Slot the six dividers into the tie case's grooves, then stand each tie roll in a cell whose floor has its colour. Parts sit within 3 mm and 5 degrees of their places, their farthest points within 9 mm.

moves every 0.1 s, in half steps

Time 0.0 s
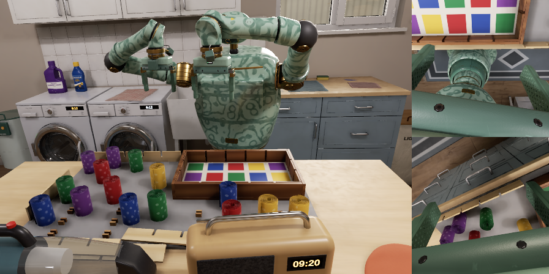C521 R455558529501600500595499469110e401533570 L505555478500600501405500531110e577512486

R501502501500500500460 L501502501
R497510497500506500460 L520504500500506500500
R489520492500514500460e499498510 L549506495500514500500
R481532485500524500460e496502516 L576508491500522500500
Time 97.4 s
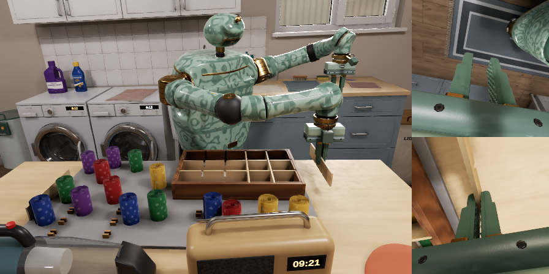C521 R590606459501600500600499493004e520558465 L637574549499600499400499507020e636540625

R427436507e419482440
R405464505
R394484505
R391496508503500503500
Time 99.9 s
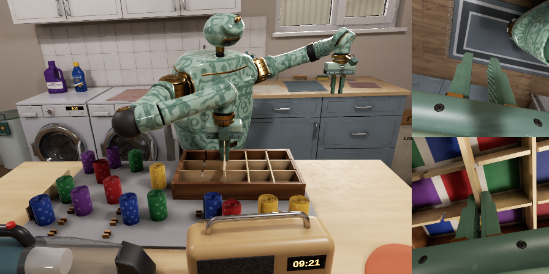C521 R514602460501600504600499493004e445560450 L637574549499600499400499507020e636540625

R504504501497500500500
R503508506494500500500
R503510506
R503512506497500500500
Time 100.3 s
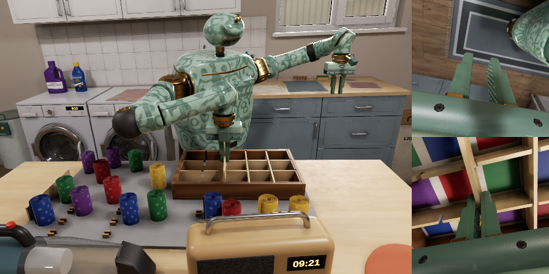C521 R514604460501600502600499493004e445560450 L637574549499600499400499507020e636540625

hold
hold
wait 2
R503500506
R504500507
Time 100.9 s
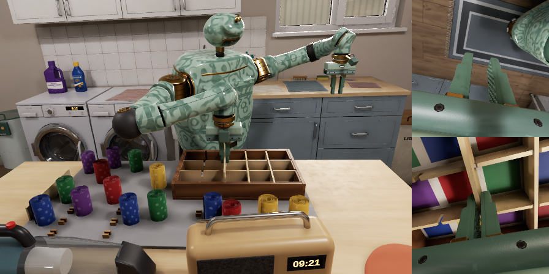C521 R515605460501600501600499493004e446561450 L637574549499600499400499507020e636540625

hold
hold
hold
R503516506
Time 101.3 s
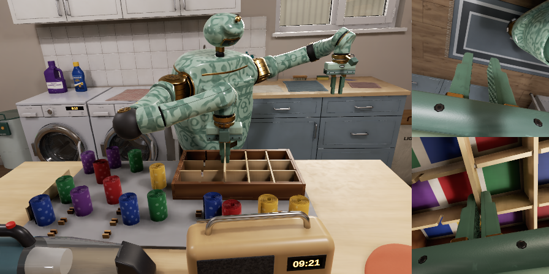C521 R515605461501600501600499493004e446561450 L637574549499600499400499507020e636540625

R503530506
R503536506
R503534506
R503528506
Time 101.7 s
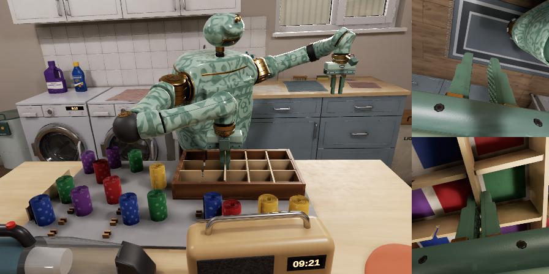C521 R515612461501600501600499492004e445564450 L637574549499600500400499507020e636540625

R503518506
R503510506
hold
hold
R500500503
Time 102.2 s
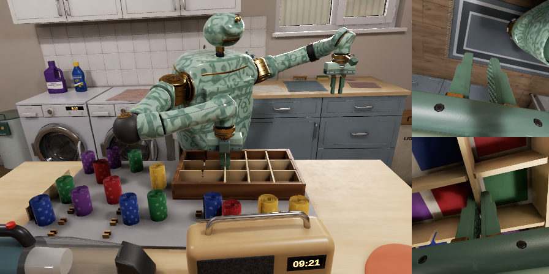C521 R515614461501600501600499492004e445565451 L637574549499600499400499507020e636540625

hold
hold
hold
R503500506500500500516
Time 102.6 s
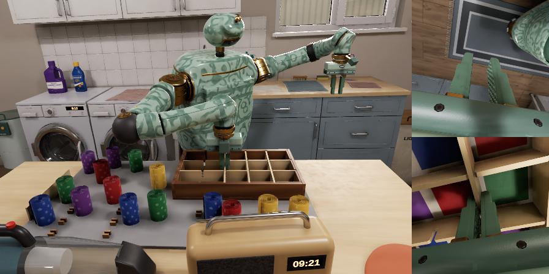C521 R514614461502600501600499492004e445565451 L637574549499600499400499507020e636540625

hold
hold
hold
hold
R503488506
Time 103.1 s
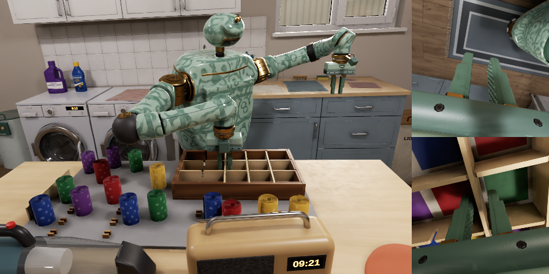C521 R514614461502600501600498492020e444565451 L637574549499600499400499507020e636540625

R504470507
R506450506
R504438504
R503444506
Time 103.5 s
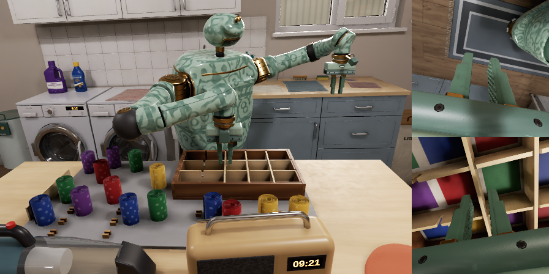C521 R515604461502600501600498493020e446560450 L637574549499600499400499507020e636540625

R503460506
R503478506500500503500
hold
R504500504500500500500
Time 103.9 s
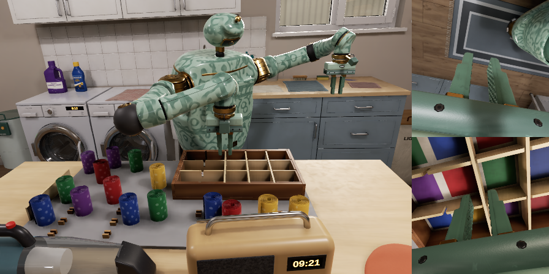C521 R515598461501600501600499493020e447557449 L637574549499600500400499507020e636540625

hold
hold
hold
B500500496
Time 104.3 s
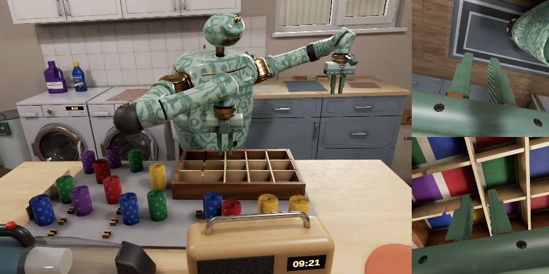C521 R515598461501600501600499492020e447557449 L637574548499600499400499508020e636540625

B500501487
B501502476
B501503465
B501504455
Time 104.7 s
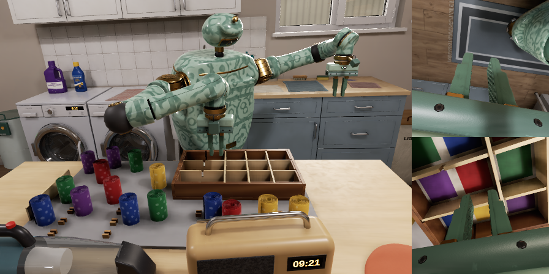C521 R506598460501600501599499484020e439557454 L635574538499600500401499516020e640540616

B502505445
B502506437
B502507431
B503507426
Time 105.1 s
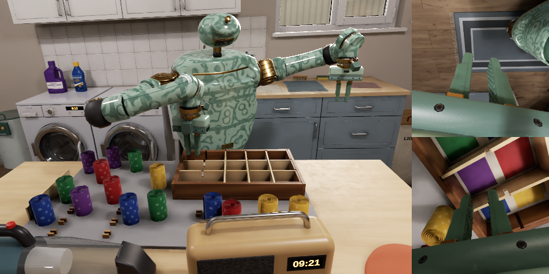C521 R486597463501600500594499466020e420557468 L628573514499600500406499534020e647540591

B501508422
R497506497 B499508419
B499507422
B501506424
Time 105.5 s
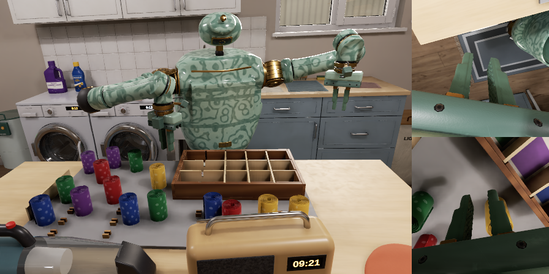C521 R463597473501600500583499444020e397558495 L613573489499600500417499556020e648538555

B504506431
B505506437
B504505446
B503504453
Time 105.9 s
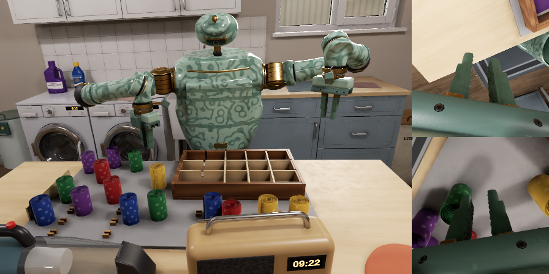C521 R446598482501600500571499430020e385558518 L596574470499600500429499570020e642537527

B502503463
L500502500 B501502475
B501502486
hold
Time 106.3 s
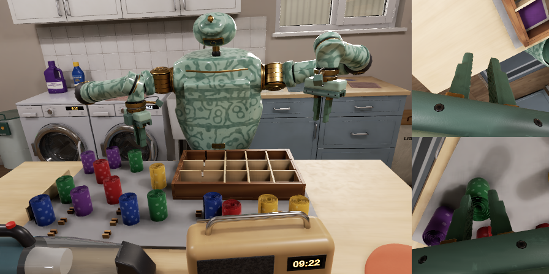C521 R440598486501600500566499425020e382558528 L589574464499600500434499575020e638538515

hold
hold
hold
hold
hold
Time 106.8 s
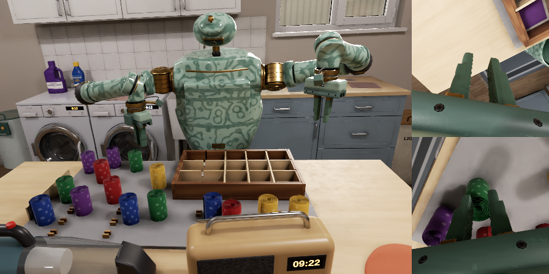C521 R441598486501600500566499425020e382558528 L589574464499600500434499575020e638538515

R490502493500510500500
R480500486500522500500
R471500481500530500500
R466500478500536500500
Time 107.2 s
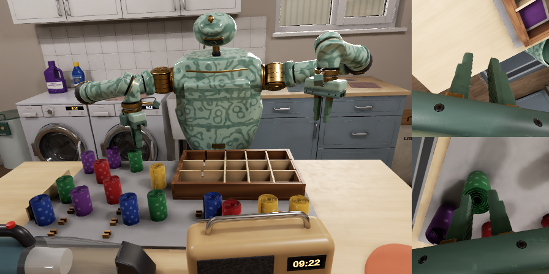C521 R437597483501600500555499417020e381558529 L589574464499600500434499575020e638538515

R464498476500538500500
R463498475499538501500
R464500476499538501500
R464500476500538500500
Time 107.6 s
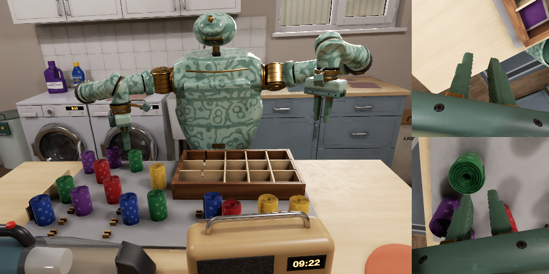C521 R429597478501600500529499404020e380558531 L589574464499600500434499575020e638538515

R464498474500538500500
R466498475499538501500
R467500476499538501500
R464500476499538501500
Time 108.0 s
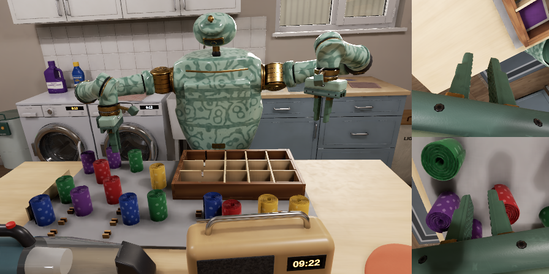C521 R421596472501600500500500400020e380558531 L589574464499600500434499575020e638538515

R463500475500538500500
R463498475500538500500
R466498475499538501500
R466498475499538501500
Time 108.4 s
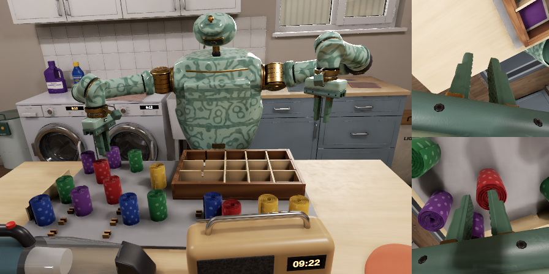C521 R413596466501600500471500404020e381558530 L589574464499600500434499575020e638538515

R464500476500538500500
R463500475500538500500
R463498475499538501500
R466498475499538501500
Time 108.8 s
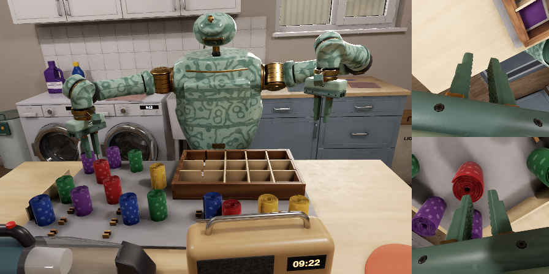C521 R405595460501600500444500417020e382558528 L589574464499600500434499575020e638538515

R466500475499538501500
R464500476500538500500
R464498476500538500500
R464498476499538501500
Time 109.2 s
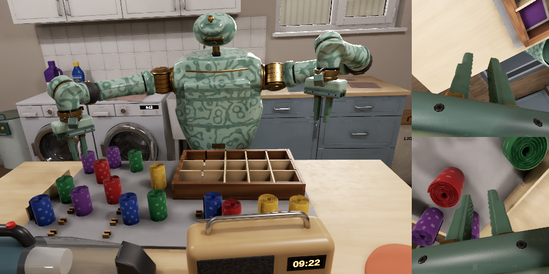C521 R397594455501600500423501437020e383558525 L589574464499600500434499575020e638538515

R466500475499536501500
R464500474499538501500
R464500476500538500500e511478480
R464498476500538500500e513474481
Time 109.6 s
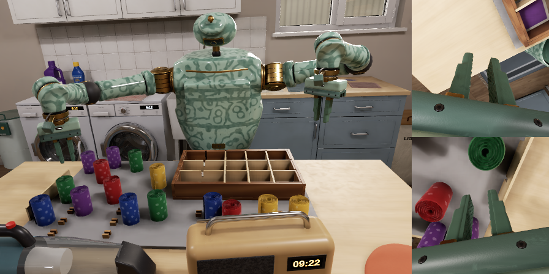C521 R389594449501600500408501462020e386556521 L589574464499600500434499575020e638538515

R464498476499538501500e515484479
R466500475499538501500
R466506475499538501500
R466514475499536501500
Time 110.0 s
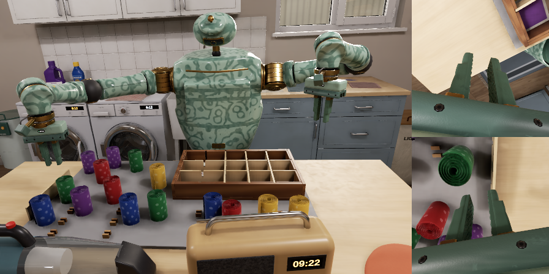C521 R381594444501600499401501490020e390554515 L589574464499600500434499575020e638537515

R471538481500528500500
R477562486500522500500
R487566493499514501500
R494554497
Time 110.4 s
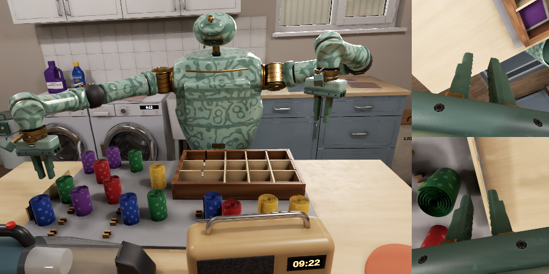C521 R376604440501600500400501508020e393558511 L589574464499600500434499575020e638538515

R500530500
hold
hold
R499502501
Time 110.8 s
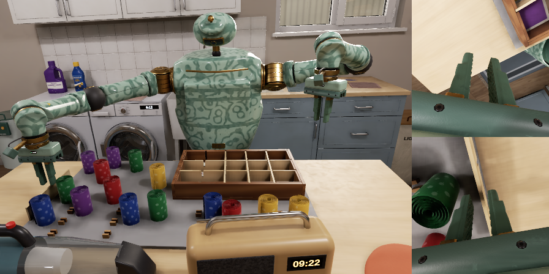C521 R376608440501600499400501508020e393560511 L589574464499600500434499575020e638537515

hold
R501504501
R500518503
R499534504
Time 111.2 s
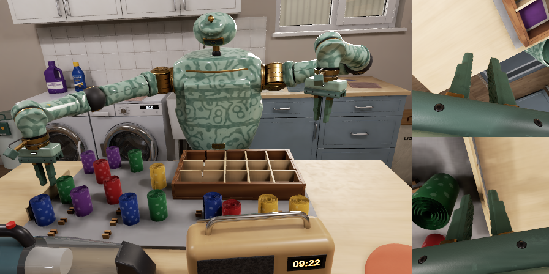C521 R376610440500600499400501508020e393561511 L589574464499600500434499575020e638537515

R499540504
R500536503
R500520500
R500508500501500501500
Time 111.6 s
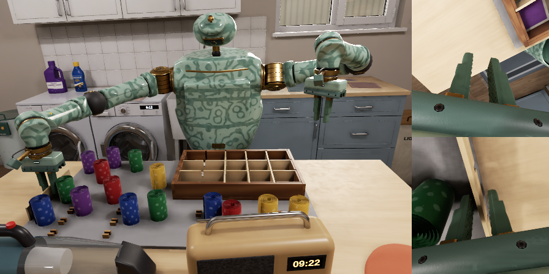C521 R376617441501600499400501508020e393565512 L589574464499600500434499575020e638538515

hold
hold
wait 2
R499502501
R496502501
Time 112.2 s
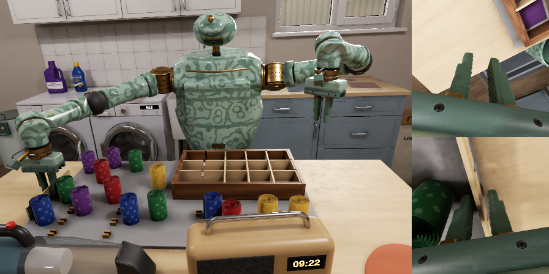C521 R376617441500600500400500508020e393564512 L589574464499600500434499575020e638538515

hold
hold
R500500500500498500480
hold
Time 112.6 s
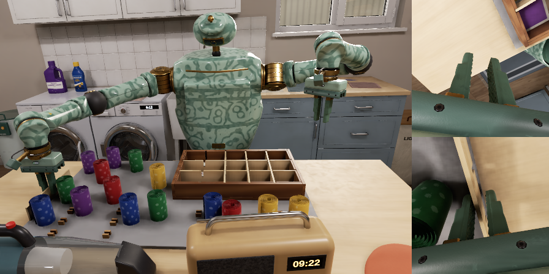C521 R375616441500600500400500507004e394564511 L589574464499600500434499575020e638538515

R500502500
hold
hold
R501484501
R501454501
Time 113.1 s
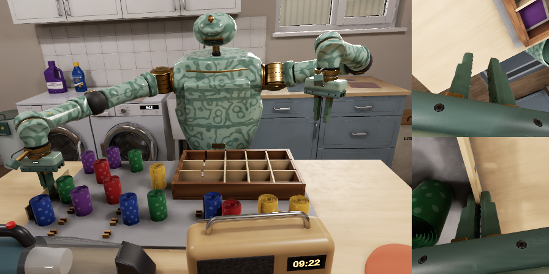C521 R375615440500600500400500507004e394564511 L589574464499600500434499575020e638538515

R501424501
R506404503
R527402507
R554414511499502499500
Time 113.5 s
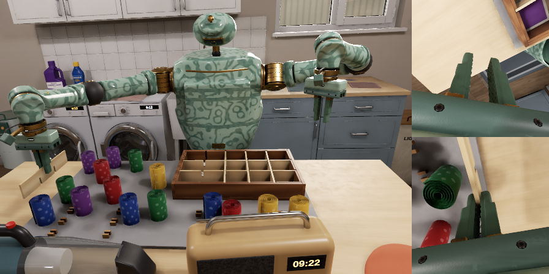C521 R378596441500600499400500507004e393554512 L589574464499600500434499575020e638537515

R579444516e483466523
R598476520
R608500521
R611512521
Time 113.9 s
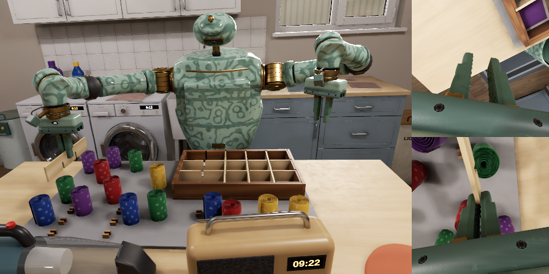C521 R397588444500600499400500508004e389551516 L589574464499600500434499575020e638538515

R612514520
R611514521
R613514521500500500500
R609514520
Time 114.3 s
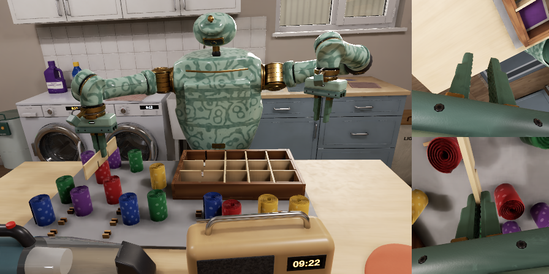C521 R422590449500600499400500508004e391554514 L589574464499600500434499575020e638538515

R609514520
R611514521499498499500
R609514520
R609512520
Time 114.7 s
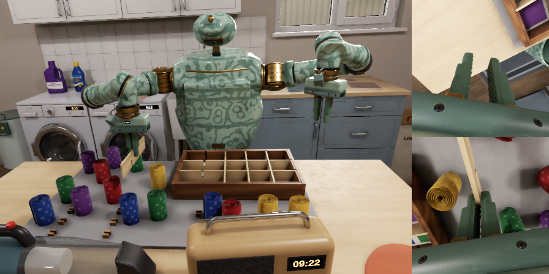C521 R445593453500600498400500507004e398557506 L589574464499600500434499575020e638538515

R612514520
R608514519499500499500
R606512520e559500460
R608512521e565490460
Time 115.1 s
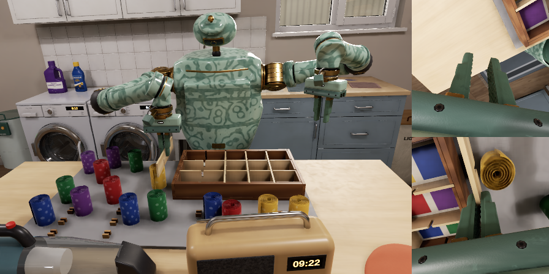C521 R470595457500600498400500507004e410560497 L589574464499600500434499575020e638537515

R608512519e572492461
R606512517499500499500
R588514516
R560518513
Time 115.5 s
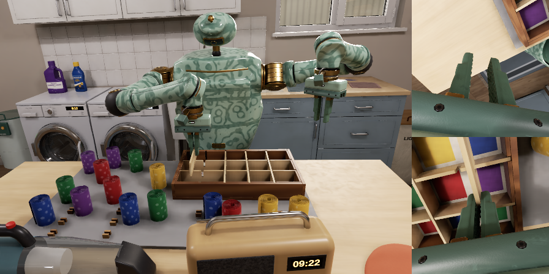C521 R492598461500600497400500507004e425560489 L589574464499600500434499575020e638537515

R530516507
hold
hold
R500502500
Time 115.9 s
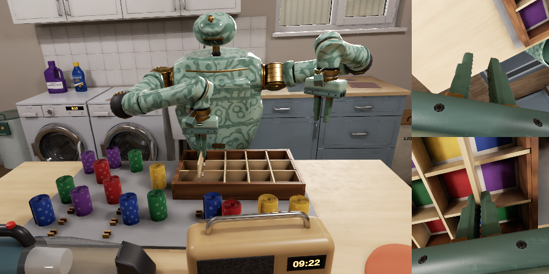C521 R496600462501600497400501507004e428562489 L589574464499600500434499575020e638537515

R501508499
R503514500497500500500
R503516500
R500514500
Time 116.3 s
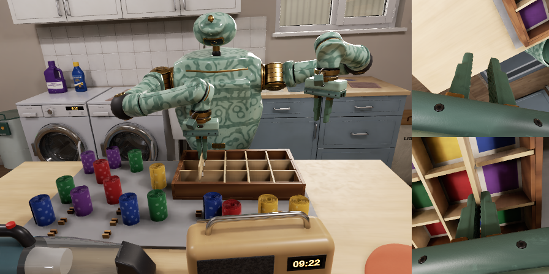C521 R496602462501600496400501507004e429563489 L589574464499600500434499575020e638537515

R500508503e494490500
R500504506e496484499
R499504504503500500500e499488499
R499508501506500500500
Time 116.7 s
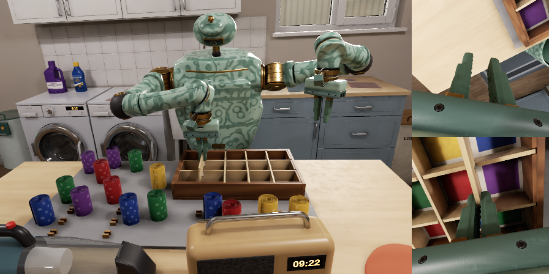C521 R496603462501600497400501508004e428562489 L589574464499600500434499575020e638538515

R500512500507500499500
R500514500
hold
R500504500
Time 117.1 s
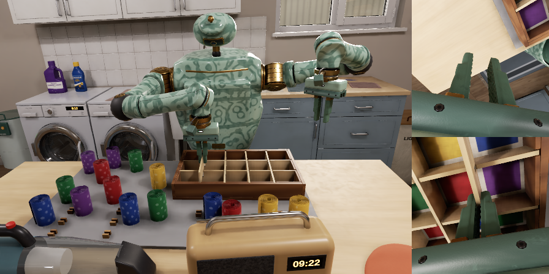C521 R496605462501600500400501507004e428564489 L589574464499600500434499575020e638538515

hold
hold
R499516501
R499530501
R499536501
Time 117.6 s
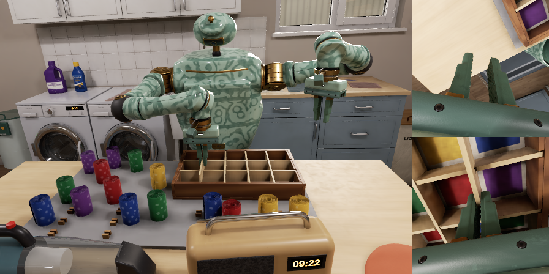C521 R496608462501600500400501507004e428566489 L589574464499600500434499575020e638538515

R500534500
R499530501501500501500
R499520501
R499512501
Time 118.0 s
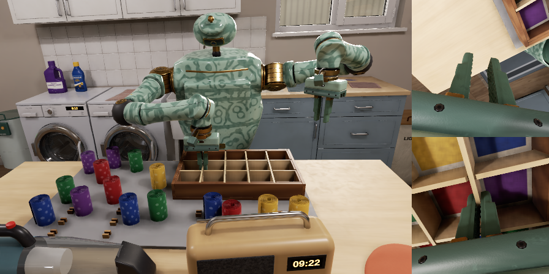C521 R496614462501600501400501508004e429569489 L589574464499600500434499575020e638538515

hold
hold
R500502500
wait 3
R499502501500500500540
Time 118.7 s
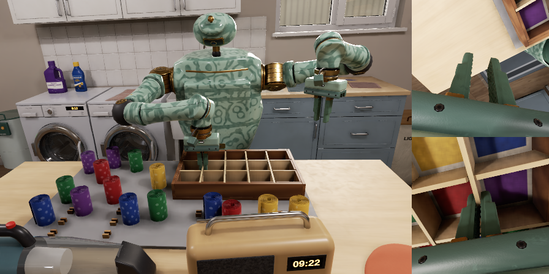C521 R496614462501600501400501508004e429569489 L589574464499600500434499575020e638538515

R499502501500500500540
R500502500500500500540
R500502500500500500520
hold
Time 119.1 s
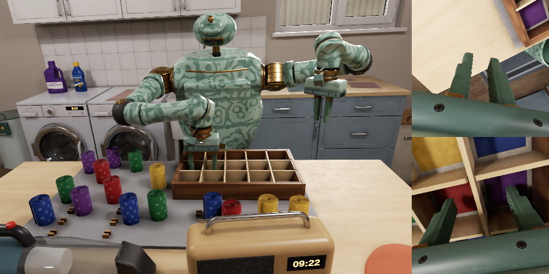C521 R496614462501600501400501508064e429569489 L589574464499600500434499575020e638538515

hold
R500500503
R499478501
R493452499
R465444493
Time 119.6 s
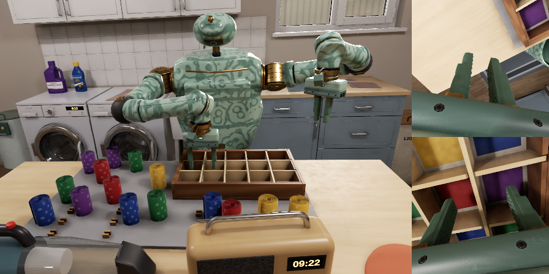C521 R496608462501600501400501508064e428565489 L589574464499600500434499575020e638538515

R429448487
R406462481
R395476479500500500500
R396486477
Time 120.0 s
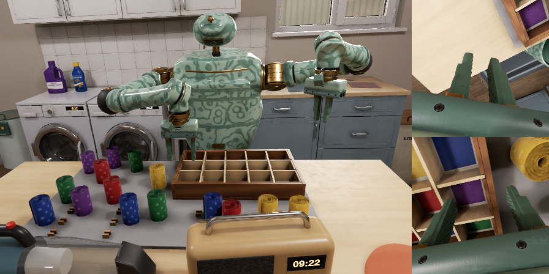C521 R477600458501600500400501507064e414558494 L589574464499600500434499575020e638538515

R401488479
R421500484
R450516491
R474516495499500501500
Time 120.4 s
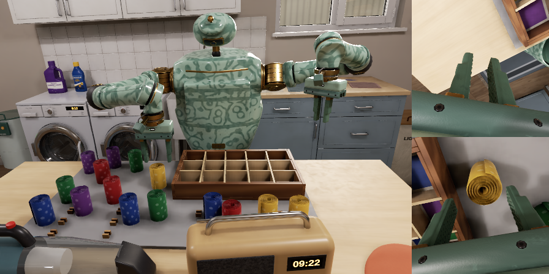C521 R460599454501600500400501507064e404556501 L589574464499600500434499575020e639538515

hold
hold
hold
hold
R503520500
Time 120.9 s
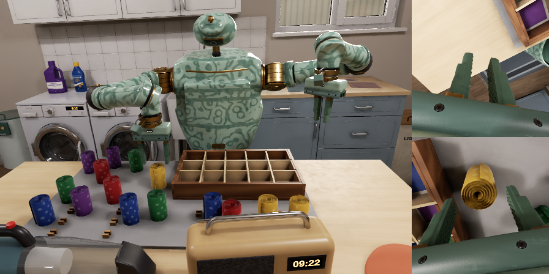C521 R459600453501600500400501507064e404557501 L589574464499600500434499575020e638538515

R504538501e504522499
R503542500e503526500
R501536501
R500522503
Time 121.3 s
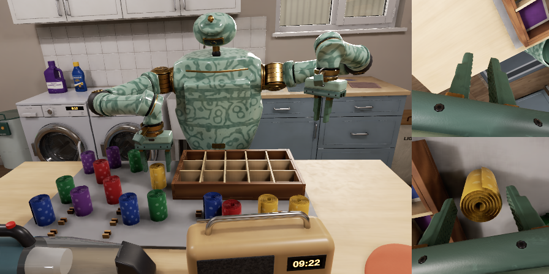C521 R460608453501600500400501508064e404562501 L589574464499600500434499575020e638538515

hold
R500502500
hold
R500502500500500500480
